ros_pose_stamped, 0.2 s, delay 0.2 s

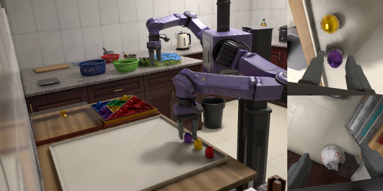R 400 -245 200, 0 0 -100, 36 93 0, 94. L 275 444 38, 0 0 -100, 98 21 0, 42. Base. Camera 348 1365 502, 8 -95 -31, -99 -6 -8
right_pose: {position: {x: 0.4002, y: -0.2452, z: 0.2001}, orientation: {x: 0.185, y: 0.983, z: 0.001, w: 0.000}}
right_gripper: {position: 0.0940}
left_pose: {position: {x: 0.2747, y: 0.4435, z: 0.0382}, orientation: {x: -0.630, y: -0.776, z: 0.000, w: 0.000}}
left_gripper: {position: 0.0419}
base: {forward: 0.0000, left: 0.0000, turn_left: 0.000}

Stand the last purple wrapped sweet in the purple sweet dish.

left_pose: {position: {x: 0.2749, y: 0.4437, z: 0.0391}, orientation: {x: -0.630, y: -0.777, z: 0.000, w: 0.000}}
left_gripper: {position: 0.0249}
base: {forward: -0.0001, left: 0.0000, turn_left: 0.000}
